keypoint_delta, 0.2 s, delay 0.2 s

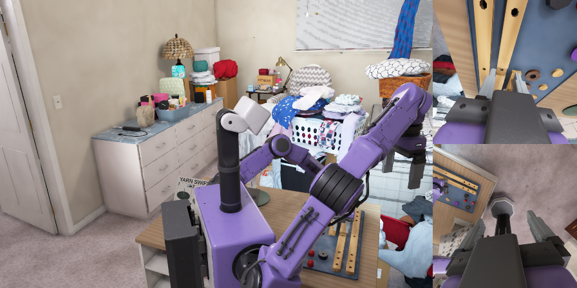R 477 432 842, 0 100 0, 20 0 -98, 94. L 498 895 1277, 9 97 22, -91 -1 41, 39. Base. Camera 1770, -2 34 94, 100 6 0

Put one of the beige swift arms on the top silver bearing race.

R499500500 L503518495504501500503500499 B500500500
